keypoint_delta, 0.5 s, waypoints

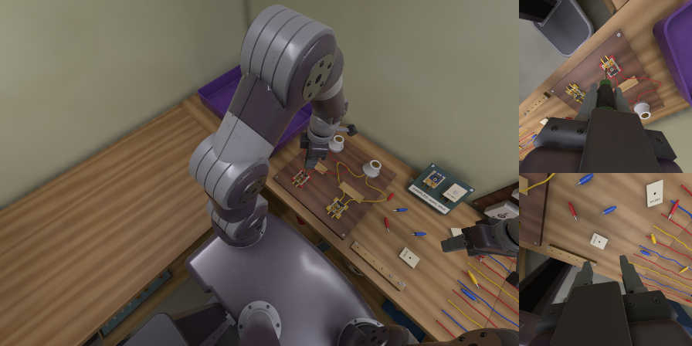R 517 577 94, 1 100 0, 99 -1 -17, 52. L 162 580 366, 0 100 0, 7 0 100, 30. Base. Camera 749, 0 88 48, 100 0 0

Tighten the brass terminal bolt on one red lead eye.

R500500500 L501506500498500491500501510 B500500500
